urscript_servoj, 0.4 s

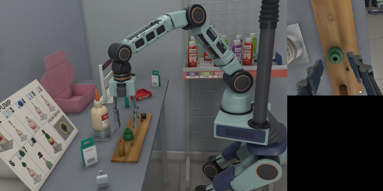R joints -29 31 29 81 -16 71 -50, 392 408 83, 0 0 -100, -94 -33 0, 57. Torso joints 219. Base. Camera -109 1242 574, 42 -83 -37, -90 -42 -7
servoj([-0.5075, 0.5483, 0.5033, 1.4223, -0.2725, 1.2356, -0.8737])
rq_move(150)
set_torso([0.219])
set_base([0.000, 0.000, 0.0000])

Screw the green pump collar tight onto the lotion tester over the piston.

servoj([-0.5143, 0.5767, 0.4916, 1.4575, -0.2856, 1.1824, -0.8543])
